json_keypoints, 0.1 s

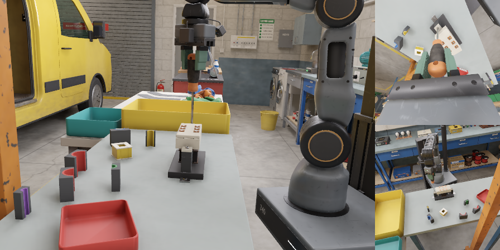R 364 -161 256, 0 0 -100, -70 71 0, 31. Base. Camera 535 723 298, -17 -96 -22, -98 17 4
{"arm": {"points": [364.4, -160.8, 376.2, 382.0, -179.0, 256.1, 345.8, -142.5, 256.2]}, "base": [0.0, 0.0, 0.000]}

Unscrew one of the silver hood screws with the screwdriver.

{"arm": {"points": [364.4, -161.3, 376.0, 370.7, -168.2, 255.9, 357.1, -153.5, 256.0]}}
